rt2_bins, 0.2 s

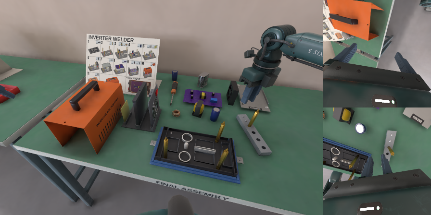R 577 -260 967, 0 1 -100, 45 -89 0, 23. L 308 407 1067, 43 -2 -90, -89 17 -42, 110. Base. Head 6 41. Camera 113 8 1298, 75 8 -65, 10 -99 0

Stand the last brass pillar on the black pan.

0 130 99 121 128 128 154 201 128 128 128 128 128 128 0 128 128 128 128 128
